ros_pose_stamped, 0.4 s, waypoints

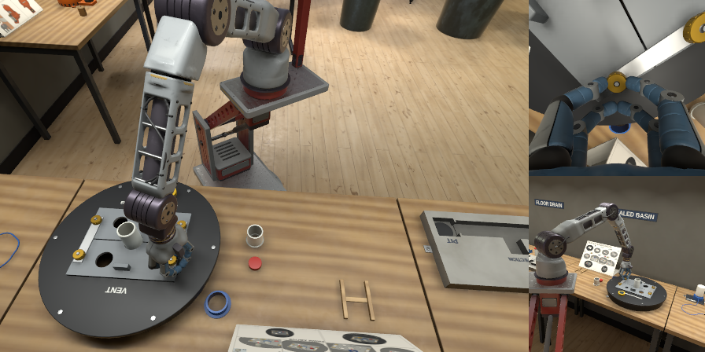R 566 -509 91, 0 0 -100, -38 93 0, 21, tips 19 -18 146, 18 19 146, -18 6 142, -18 -7 142. Base. Camera 968 -509 836, -55 36 -75, 52 85 3
pose: {position: {x: 0.5661, y: -0.5087, z: 0.0908}, orientation: {x: -0.192, y: 0.981, z: -0.002, w: 0.000}}
gripper: {position: 0.0215}
thumb: {thumb_x: 0.0186, thumb_y: -0.0184, thumb_z: 0.1463}
index: {index_x: 0.0184, index_y: 0.0191, index_z: 0.1461}
middle: {middle_x: -0.0184, middle_y: 0.0065, middle_z: 0.1418}
ring: {ring_x: -0.0184, ring_y: -0.0066, ring_z: 0.1421}
base: {forward: 0.0000, left: 0.0000, turn_left: 0.000}

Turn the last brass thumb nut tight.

pose: {position: {x: 0.5671, y: -0.5185, z: 0.0909}, orientation: {x: 0.076, y: 0.997, z: -0.002, w: 0.000}}
gripper: {position: 0.0065}
thumb: {thumb_x: 0.0185, thumb_y: -0.0066, thumb_z: 0.1422}
index: {index_x: 0.0184, index_y: 0.0022, index_z: 0.1402}
middle: {middle_x: -0.0184, middle_y: 0.0030, middle_z: 0.1401}
ring: {ring_x: -0.0184, ring_y: -0.0035, ring_z: 0.1410}
